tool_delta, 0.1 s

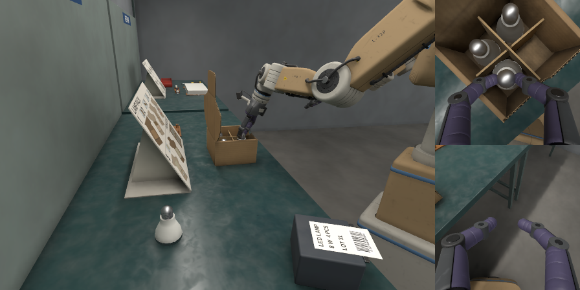R 408 246 1049, -53 64 55, 72 0 69, 30, tips 0 -24 146, 0 23 147. L 101 320 873, -32 93 18, 50 0 87, 20, tips 0 17 146, 0 -19 146. Base. Camera 422, 1 39 92, 100 -2 0

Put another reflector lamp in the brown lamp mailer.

R500500500500500500499i500500500 L495500514500500500485t500487495i500523490 B500500500
